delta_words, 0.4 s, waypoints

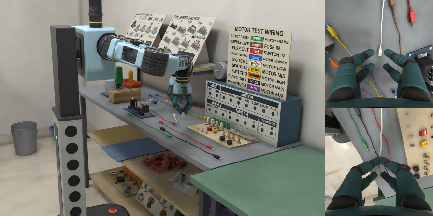R 94 500 1713, 0 100 0, 99 0 16, 0, tips 18 -2 131, 19 7 133, -19 11 130, -19 -10 129. L 80 537 2051, 0 100 0, -99 0 -12, 20, tips 19 18 131, 19 -18 131, -19 -18 131, -19 18 131. Base. Camera 1437, 0 27 96, 100 -1 0

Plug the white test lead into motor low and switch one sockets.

R right 0t500526482i500459467m500464475r500535476 L left 6 down 87 near 4 cw 4 close 1t500500500i500500500r500500500
